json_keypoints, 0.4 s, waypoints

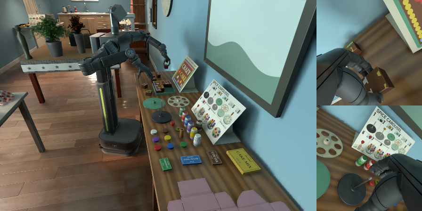R 393 -378 289, 0 0 -100, 100 0 0, 81, tips 13 -10 103, 18 89 104, 3 90 105, -11 90 102, -24 88 86. L 462 398 128, -22 -12 -97, -85 -46 25, 34, tips 13 -15 104, 19 -62 105, 5 -62 105, -8 -33 49, -18 -33 45. Base. Camera 671 -1563 806, -12 84 -53, 99 16 2
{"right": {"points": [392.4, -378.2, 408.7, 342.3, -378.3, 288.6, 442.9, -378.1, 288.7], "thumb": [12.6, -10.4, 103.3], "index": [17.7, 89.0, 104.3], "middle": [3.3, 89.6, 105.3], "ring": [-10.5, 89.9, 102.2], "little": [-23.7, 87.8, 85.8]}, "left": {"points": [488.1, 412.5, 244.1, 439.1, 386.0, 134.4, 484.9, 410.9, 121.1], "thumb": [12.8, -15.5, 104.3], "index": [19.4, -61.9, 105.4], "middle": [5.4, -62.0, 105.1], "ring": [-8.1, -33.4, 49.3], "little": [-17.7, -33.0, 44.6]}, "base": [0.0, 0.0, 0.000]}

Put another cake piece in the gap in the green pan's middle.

{"right": {"points": [392.4, -378.6, 408.6, 342.2, -378.6, 288.5, 442.8, -378.4, 288.6], "thumb": [12.5, -10.3, 103.3]}, "left": {"points": [507.5, 271.8, 244.2, 459.3, 275.7, 132.6, 496.7, 272.5, 123.1], "thumb": [13.6, -22.3, 103.4], "index": [19.0, -57.8, 104.7], "middle": [5.2, -57.8, 104.2], "ring": [-8.2, -34.0, 48.8], "little": [-17.8, -34.4, 43.2]}, "base": [0.0, 0.2, 0.000]}
